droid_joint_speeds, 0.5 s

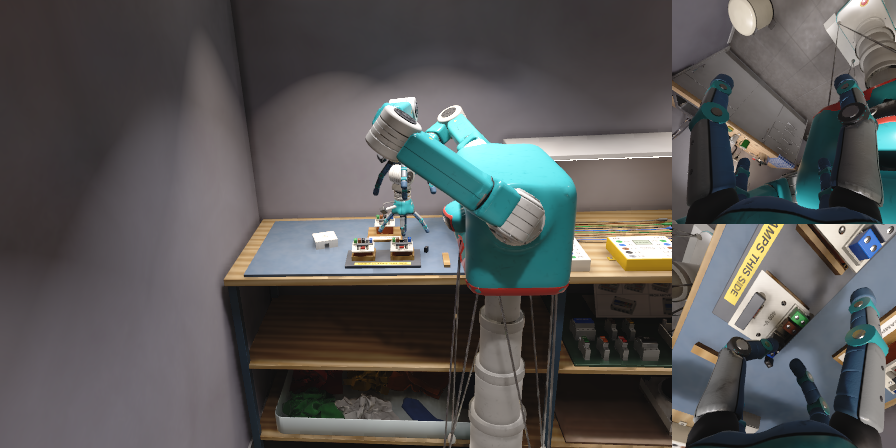R joints 47 101 -73 133 -99 62 -37, 278 -423 109, -1 -1 -100, -10 -99 1, 22, tips 0 -17 122, 85 0 117, 0 18 122, -84 0 117. L joints 125 27 -74 100 -50 115 9, 272 60 425, 1 50 -87, -1 -87 -50, 126, tips 0 73 123, 73 0 123, 0 -73 123, -73 0 123. Torso joints 535. Base. Camera 272 1370 864, 13 -92 -37, -99 -11 -7

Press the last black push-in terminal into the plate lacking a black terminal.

[-0.35, 0.36, -0.20, 0.22, -0.31, -0.49, 0.59, 0.80, 0.000, -0.003, 0.001, 0.011, 0.000, -0.010, 0.000, 0.003, 0.001, -0.013, 0.000, -0.009, 0.00, 0.00, 0.00, 0.00, 0.00, 0.00, 0.00, 0.00, 0.000, 0.000, 0.000, 0.000, 0.000, 0.000, 0.000, 0.000, 0.000, 0.000, 0.000, 0.000, 0.000, 0.000, 0.000, 0.000]
